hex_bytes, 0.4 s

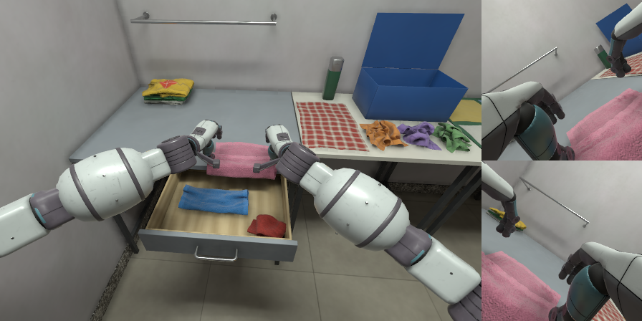R 110 504 658, -2 84 54, -5 -54 84, 58, tips 21 19 153, 30 97 154, 6 97 155. L -96 502 681, 12 84 53, -20 54 -82, 58, tips 21 -19 153, 30 -97 155, 6 -97 155. Base. Head 5 40. Camera 1362, 0 64 77, 100 0 0

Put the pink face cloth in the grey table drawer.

81E73F7BA77780680379C8008008008008008008008008007F08D17B18727FF80279B800800800800800800800800800800800800800800
